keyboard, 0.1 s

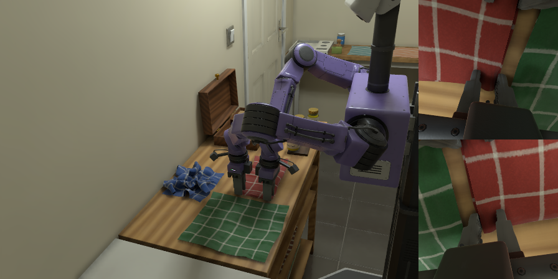R 155 829 1194, -3 100 1, 41 0 91, 24. L 57 828 1239, 2 100 0, -41 0 -91, 23. Base. Camera 1642, -3 45 89, 100 7 0

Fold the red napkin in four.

R> w1 x4 L> w1 x3
